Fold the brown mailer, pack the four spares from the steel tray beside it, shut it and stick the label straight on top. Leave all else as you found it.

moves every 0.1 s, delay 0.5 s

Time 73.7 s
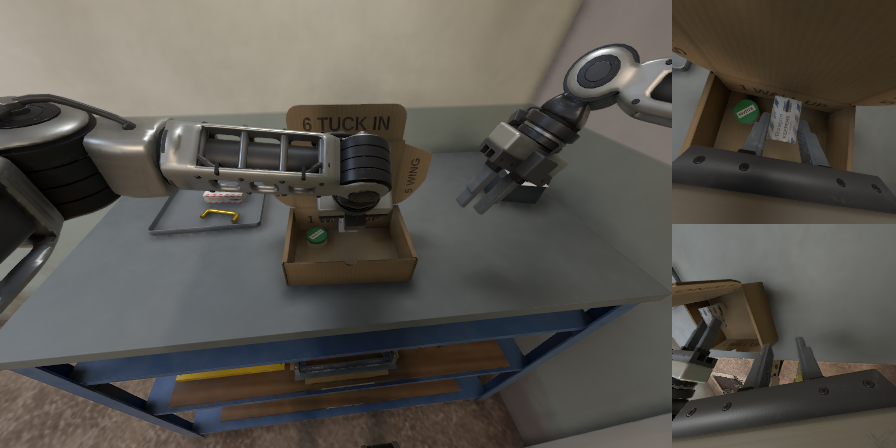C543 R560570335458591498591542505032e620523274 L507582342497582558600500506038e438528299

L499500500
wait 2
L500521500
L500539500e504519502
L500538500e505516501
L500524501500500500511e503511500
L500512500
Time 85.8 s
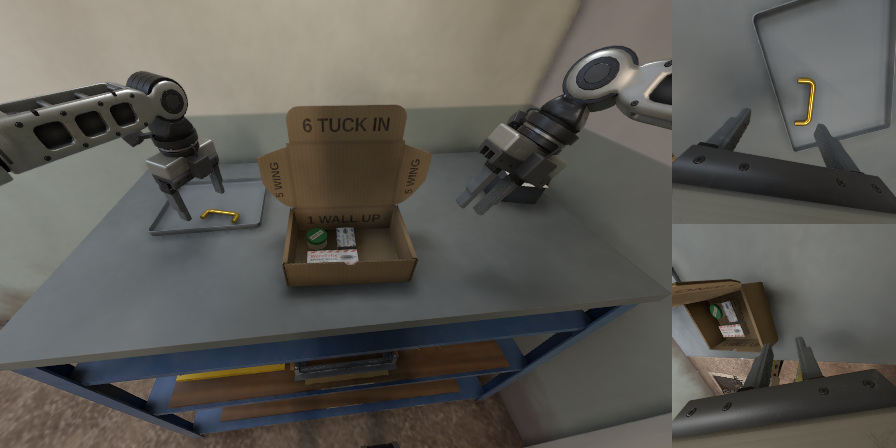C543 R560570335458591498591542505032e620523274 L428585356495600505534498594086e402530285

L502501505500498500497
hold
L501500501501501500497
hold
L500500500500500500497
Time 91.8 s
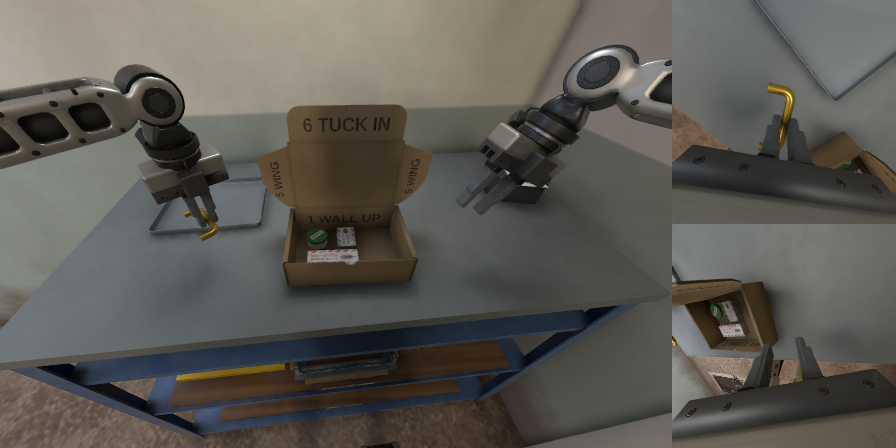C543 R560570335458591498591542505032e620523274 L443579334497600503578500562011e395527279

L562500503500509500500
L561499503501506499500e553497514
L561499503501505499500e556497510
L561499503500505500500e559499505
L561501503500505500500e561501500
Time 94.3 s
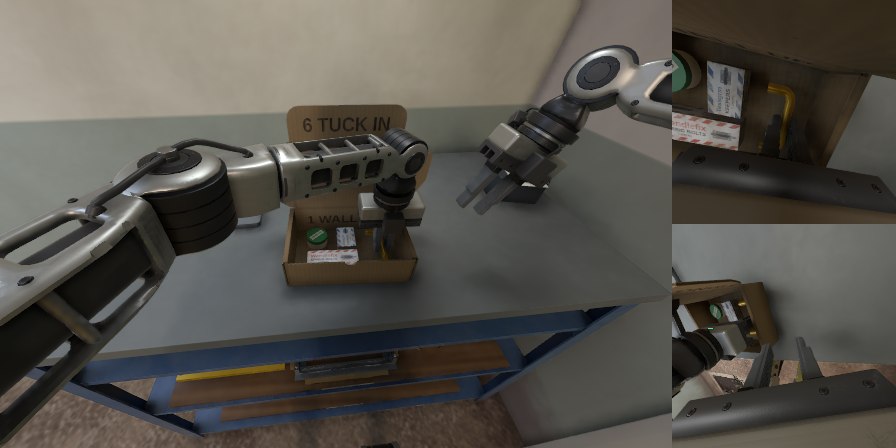C543 R560570335458591498591542505032e620523274 L525601337500600503600500505016e464538297

R496494507507487501500 L500477500
R492488514513474502500 L500455500e497473502
R490485517516469502500 L499445500e498468501
R490485518516469503500 L495448499499499499510e495471501
R490485518516468503500 L483458497492492492500
R490485518517468502500 L469468497485485484500
R489485518517469502500 L459477496481481479500
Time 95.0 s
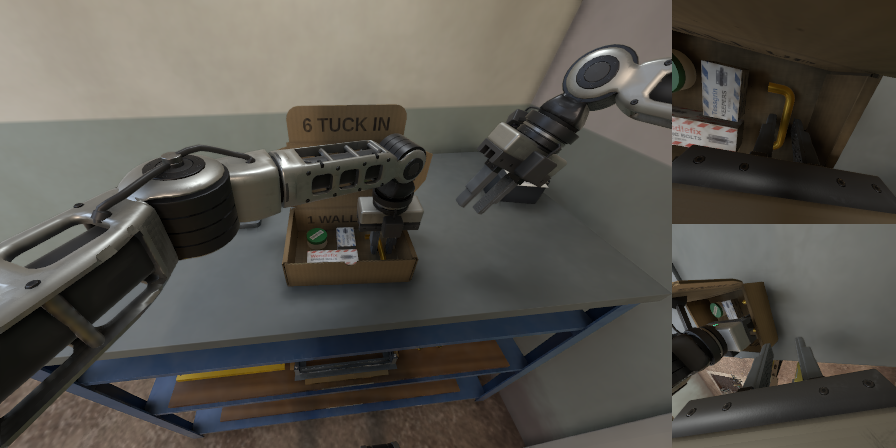C543 R559569336458591498590542513032e619523274 L525599337500600503600500505022e464538297

R490485517516469503500e486495515 L457479495480480478500
R490485517516469503500e485494515 L456480495479480478500
R490485517517469502500 L456481495479480478500
R490486518517469502500 L455481495479480478500
R491487516515471502500 L456481495479480478500
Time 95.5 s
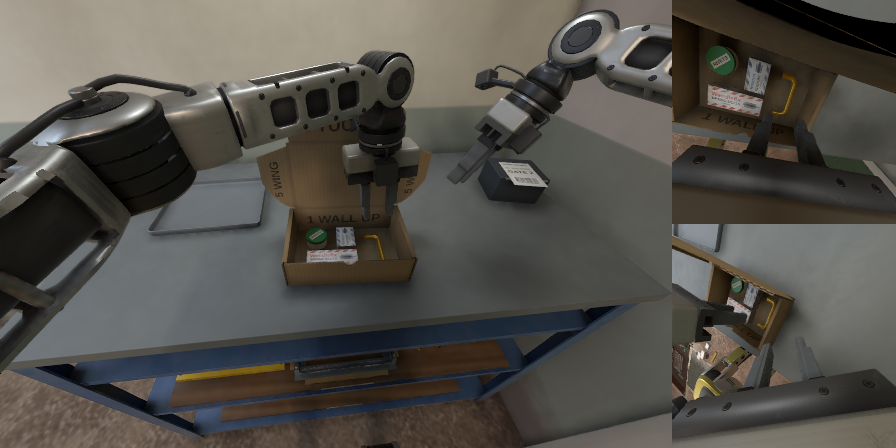C543 R554561345454589499563533571032e613521283 L518574336512599494598489517032e452527299

R495492510510482502500 L456480495480480478500
L457480495480480478500e454520470
R501500500501499500500 L462480499480480478500
R500500500 L468479507480480478500
L480479521479481478500
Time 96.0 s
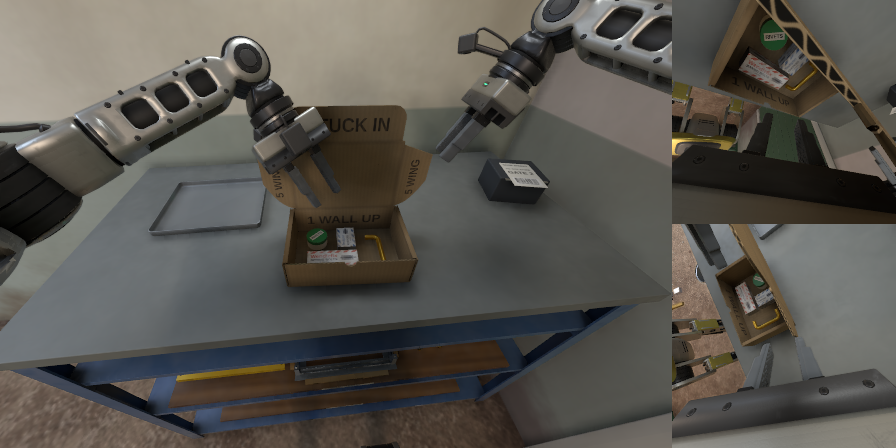C543 R548553354451587498511509599032e605520291 L495563333556578473574467558032e419538294

L493479535480481478500
L504479546480480479500e518523507
L508481548481481480500e523523510
L506489531488488487500e516514507
L503496511
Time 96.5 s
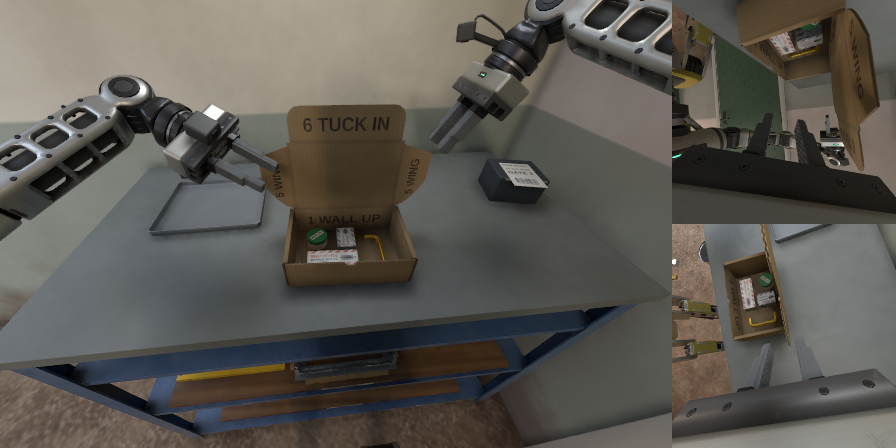C543 R547551357450586497494500600032e602520294 L473552333590538480532473591032e397549279

hold
hold
hold
L500500500
R500499499
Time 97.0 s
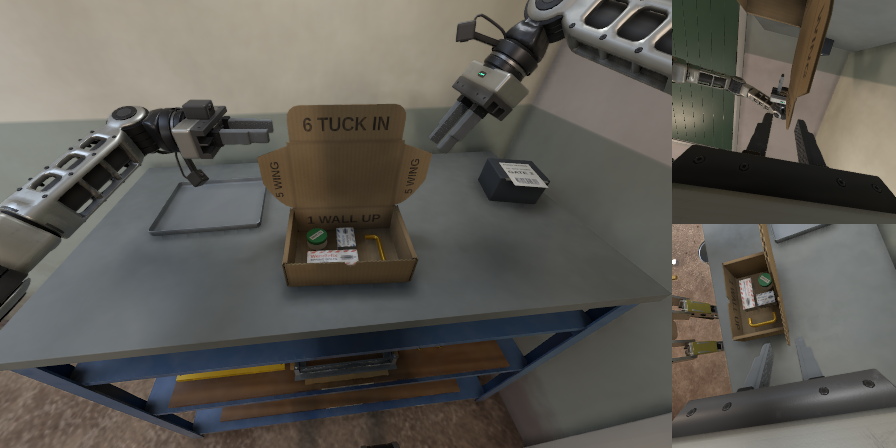C543 R547551357450586497494500600032e602520294 L473542353600500504496500600032e403558281

R501499498
hold
hold
hold
L522500503498500500500
L539500505497500500468
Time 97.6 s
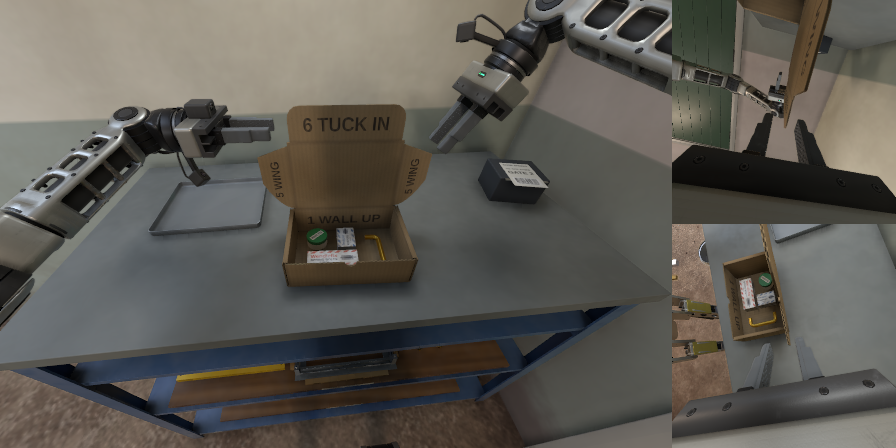C543 R547551357450586497494500600032e602520294 L473542353600500505495500600032e404558281

L532500504
L511500502
L500500500
L500500499503500500500
R500500500 L500501495520500500500
L500502490539500501500
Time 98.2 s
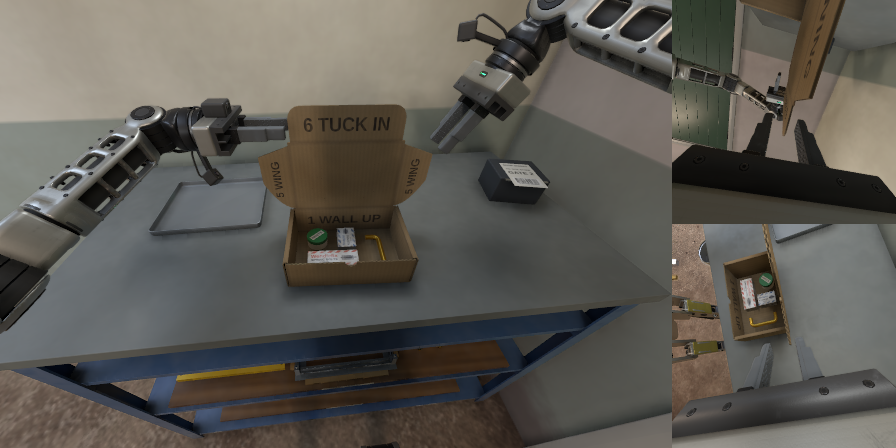C543 R547551357450586497494500600032e602520293 L481542354600500505495502600028e407558284

L500504489548500502500e497514492
L500506490550500502500e498514492
L500508492551500502500e501515493
L500509493551500502500e503515493
L500511495550500502500
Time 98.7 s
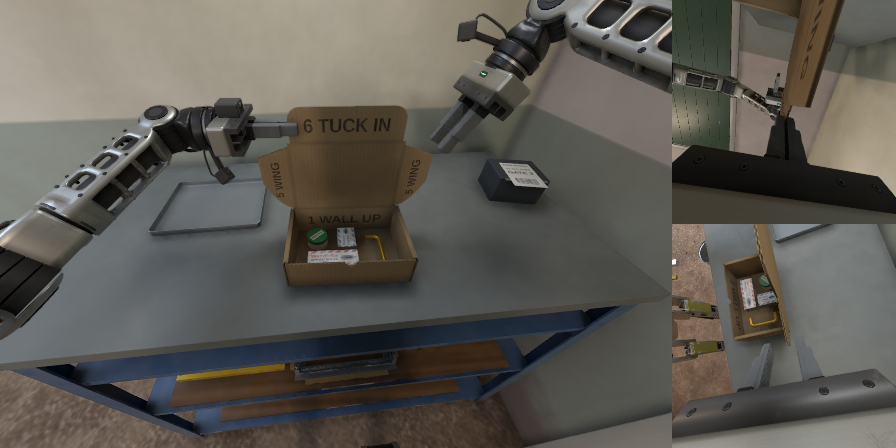C543 R547551357450586497494500600032e602520293 L484542354600500505495491599002e409559284

L500512497550500502500
L500512499551500503500
L500512501550500503500
L500512503550500503500
L500510503544500502500e508506500
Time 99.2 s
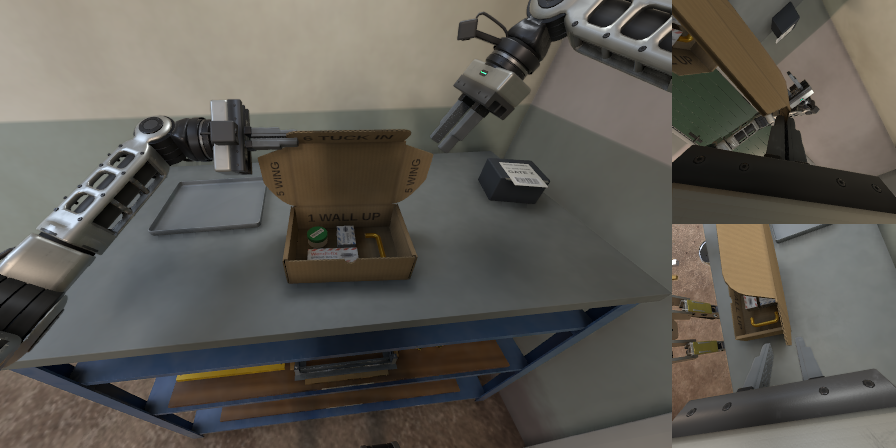C543 R547551357450586497494500600032e602520293 L485545348600500505497416555002e408567280

L500503501512500501500
L500495498476500499500
L500490497458500498500
L500489498454500498500
L500489501453500498500
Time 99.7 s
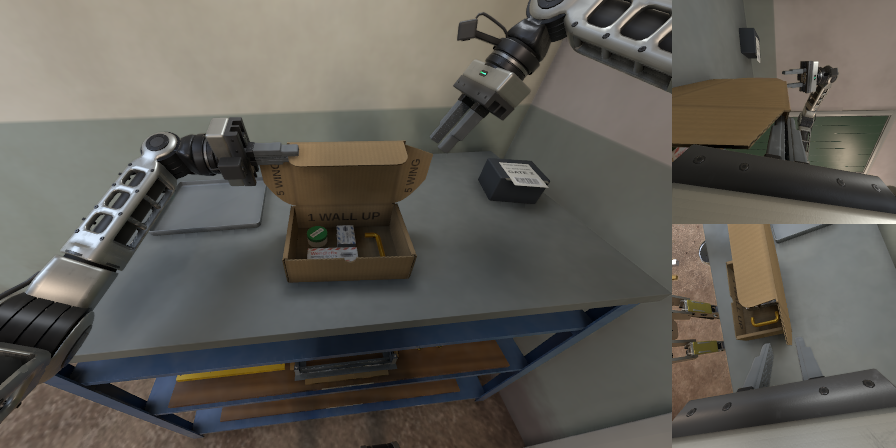C543 R547551357450586497494500600032e602520293 L484551348600500505502406467002e414574279

L500489502455500498520e490486503
L500493502471500499500
L500497501489500499500
L500500500
L497500500501500500510
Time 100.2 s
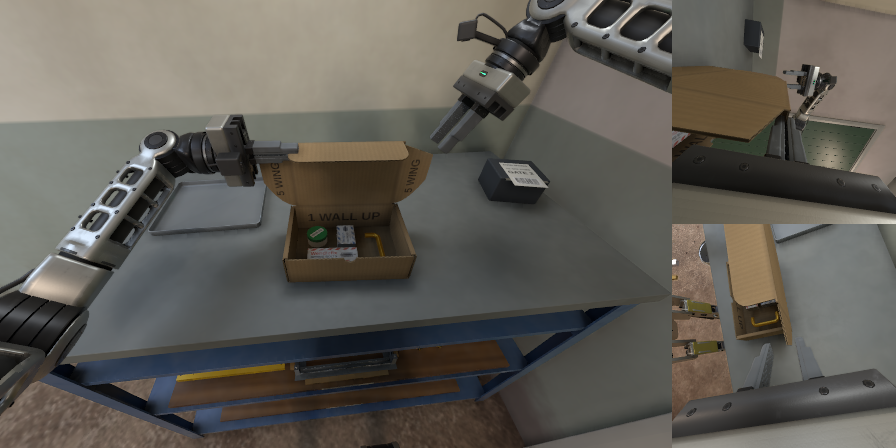C543 R547551357450586497494500600032e602520293 L485549347600500505500400500002e412572279

L480500499502499501500
L463499498505499503500
L466499498517499511500
L478498500530499519500
L486499501536500524500
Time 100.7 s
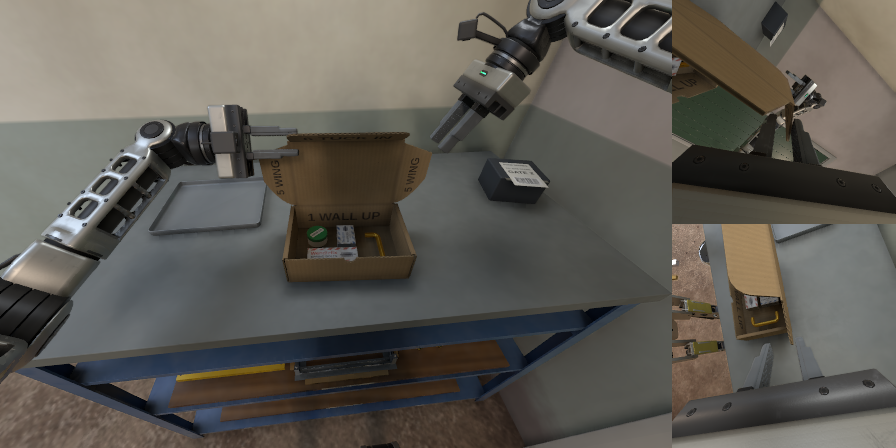C543 R547551357450586497494500600032e602520293 L484546348600500505498410543022e409568280

L486499502536503525500
L487500502535507525500e492477504
L489501502533511526500
L491503503531516525500
L494504504529520524500
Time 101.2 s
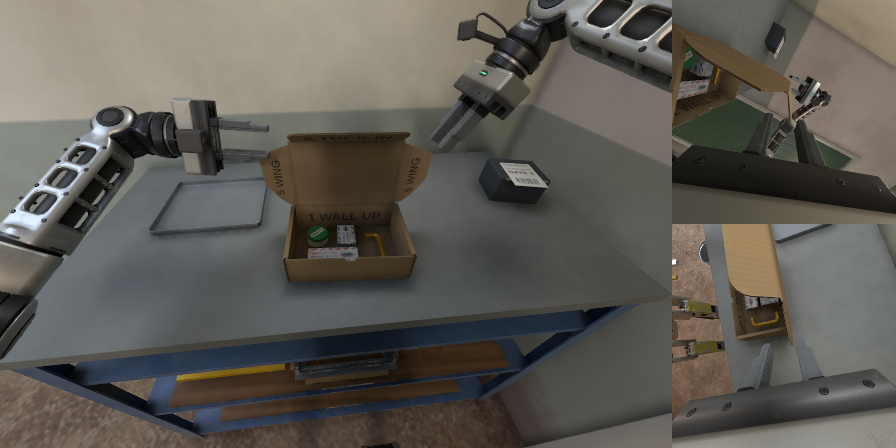C543 R547551357450586497494500600032e602520293 L471545348599514509512403520032e402564277

L495505505528524524500
L496505505527526524500
L498507506524529522500
L499508506520533521500
L500508506519535520500
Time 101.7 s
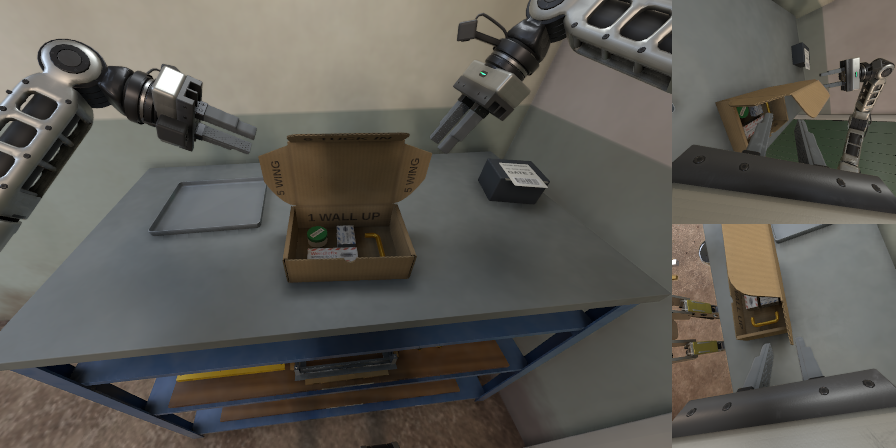C543 R547551357450586497494500600032e602520293 L465546349585550514551426456032e399553280

L501507506518533518500
L500504504511521511500
hold
L499501500
L500501500500500500500
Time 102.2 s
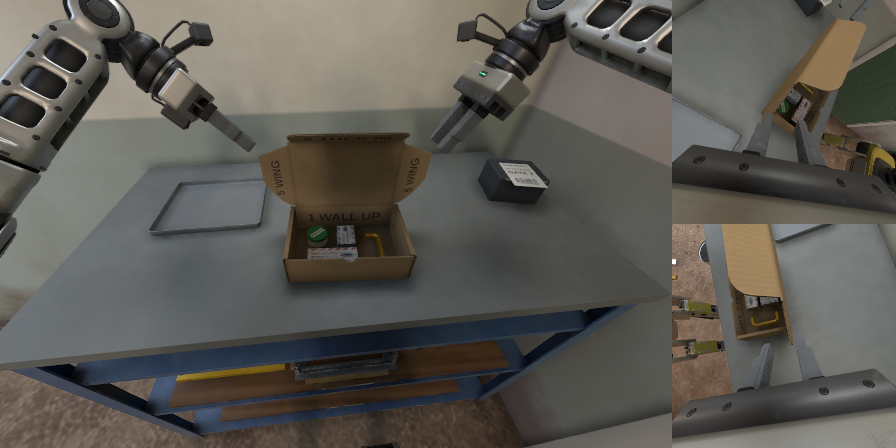C543 R547551357450586497494500600032e602520293 L463549352563577505534478409032e408541289

hold
hold
R496508504502498500500 L511517502504501500500
R491516507503495500500 L520532504506502500468e499520498
R488522506503496500500e495505505 L515526503504501500500e498513498
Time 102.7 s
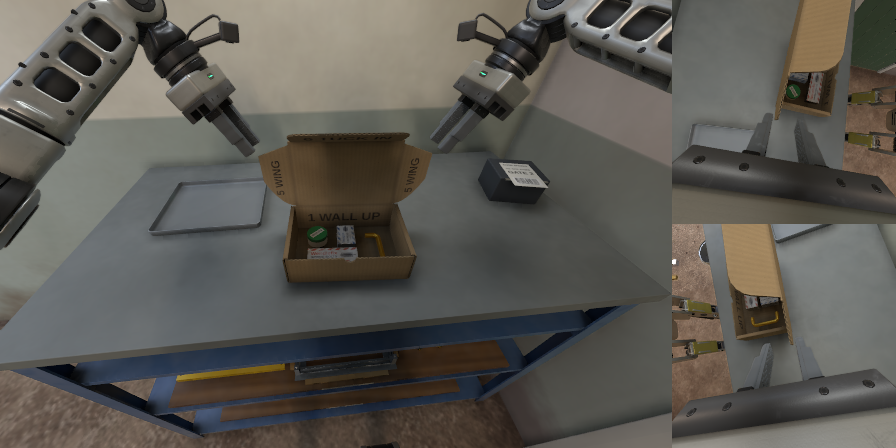C543 R547551357450586497494500600032e602520293 L463551353550587501505498400032e414536292

R487521502501499500468 L505508502
R492513499
R497506500
hold
R499502499500503500500 L500501498500498500500
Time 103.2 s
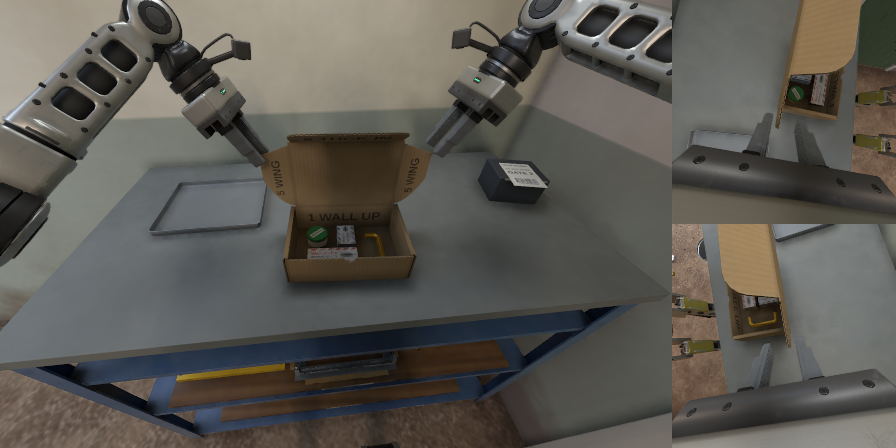C543 R545554358450587497491498600032e601521295 L467558354550587504504502400021e414541292

R496502496500518500500 L498502496500483500500
R492502493500535500500e524494478 L496502493500466499500
R488503491499542501500e522489477 L496502492500459498500
R486503491499542501500e514486482 L498502493499459498500
R487503492499539501500 L501502495499459498500e494509494
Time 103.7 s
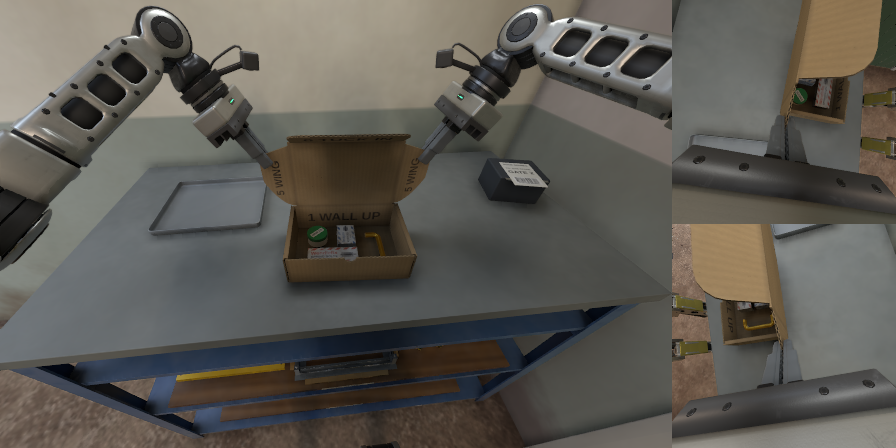C543 R542559359450587498490497599002e600522295 L469560355550587505504504400002e414541292

R488502494499534501500 L504502496499454498500
R488502496498529501500 L506502497499450498500
R488503497498528501500 L507503500500445498500
R488503497499530500500 L507503502501443498500
R488503499499531501500 L502505501506459498500
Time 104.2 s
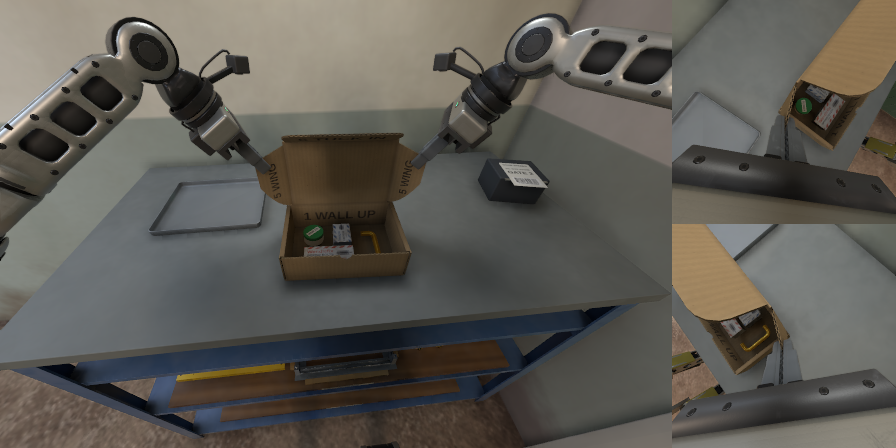C543 R538560356455585527546496589002e610519286 L467560351541585531555504417002e403546285

R487503500499531501500 L493508499512482499500
R487502501498532501500e467483518 L486514493521494500500
R488501500498532501500 L484521487530497501500
R492502500503523501500 L485528485533497502500e471537469
R495504498508512501500 L486532487531496502500
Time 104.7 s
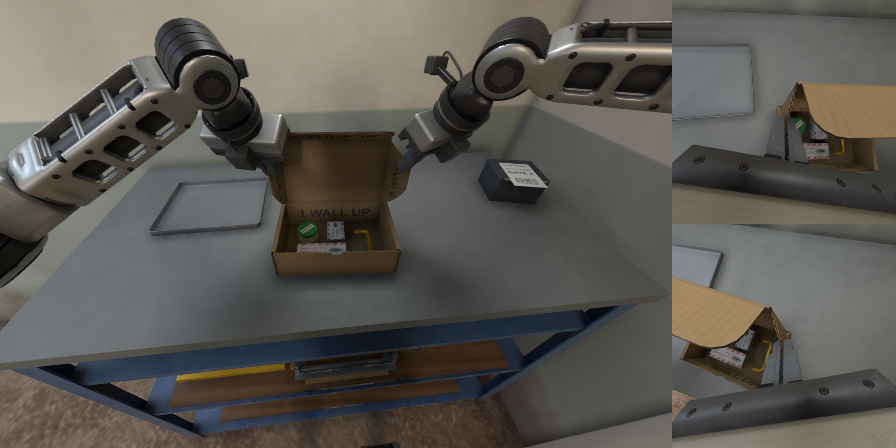C543 R531560353475584548587498550002e606512288 L472560349503584554600501494002e412546291

R498510494515505501500 L488528491521496501500
R500517488524505501500 L491521497
R498523487531504501500
R494527487535502502500e474528523 L489516501496497501514
R494523490527501502500e472527521
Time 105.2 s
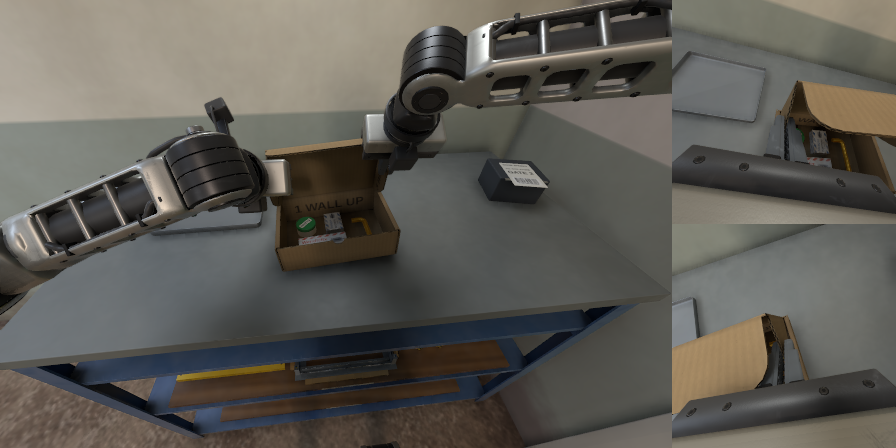C543 R523561352498581558600500504004e591505296 L469565344497553585600497506003e404557282

R496507496 L497501502498498499500
L501494489495499499500
R500499500501500500500 L502489472490499500500
L491485470488508506500
L474485481488523516540e453463468
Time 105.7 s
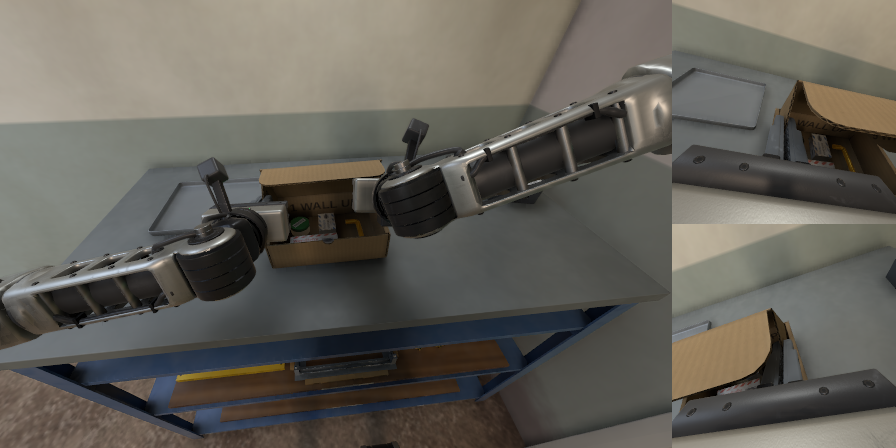C543 R520570345499547588600502500002e585512302 L467572341494534594600497507016e400564276

L471484494486531521540e447452461
L483480502483532521540
L495477508481531521500
L500475510479531521500
L504476509478532521500
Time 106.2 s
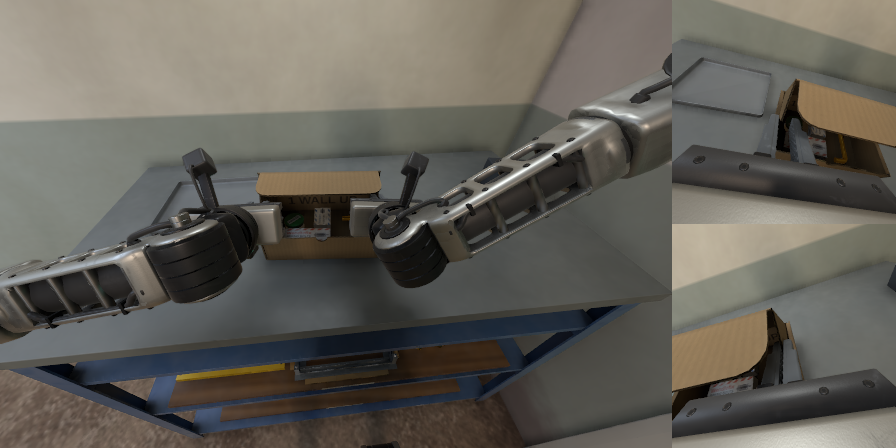C543 R519572344498537593600503501002e581514304 L465568332496545589600500504017e398561275

L508478507478533522500
L520484507481529519500
L539491508485521515500
L553497508489516512500
L558501507491514510500
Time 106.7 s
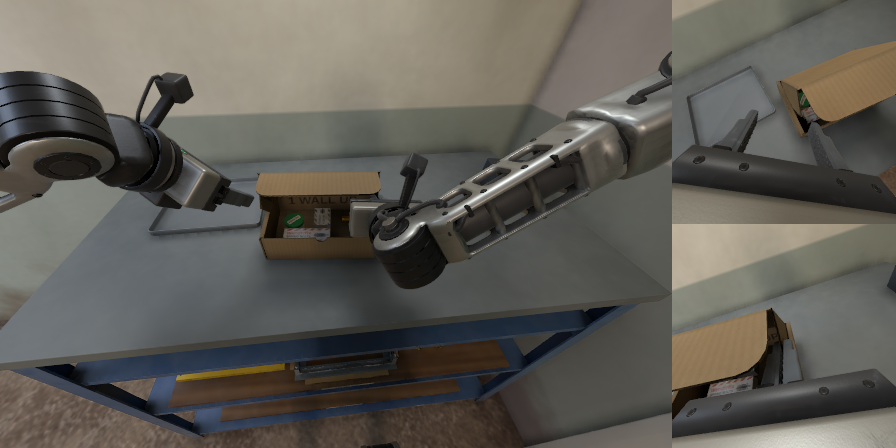C543 R519572344498537593600503501002e581515304 L457558334519574565579528446071e385539268

L558503507492513509500
L558503507492513509500
L557502506492513509500
L554502506492512508500
L545502505494510507500
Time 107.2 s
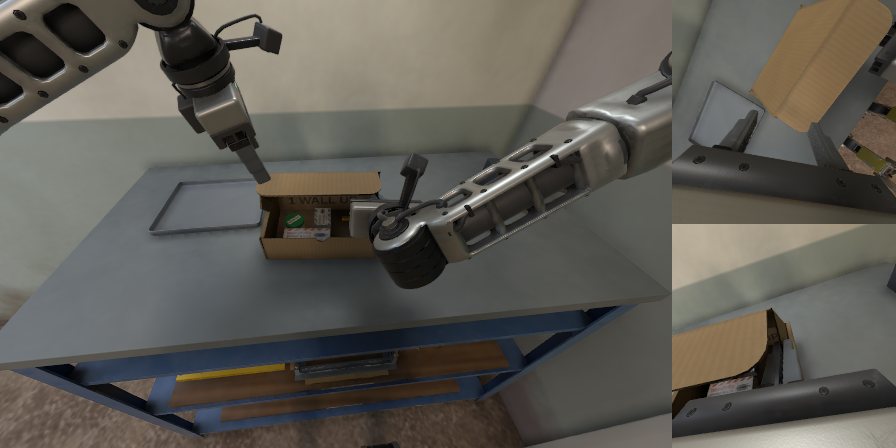C543 R519572344498537593600503501002e581515304 L473550338514595528536522409071e408526288

L525502503497506504500
hold
hold
hold
hold
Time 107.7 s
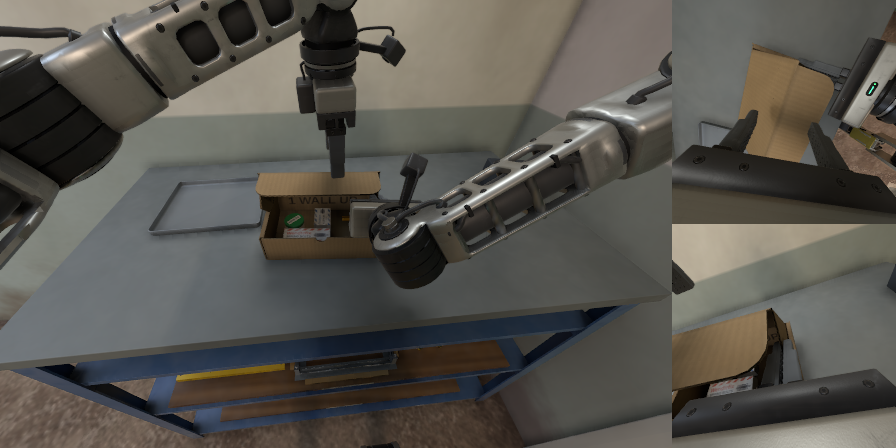C543 R519572344498537593600503501002e581515304 L503551342502599510510510401071e445519298

L501516502500501500500e497505501
R500500500501500500514 L501529503500502500500
L500522503
L500507501
hold
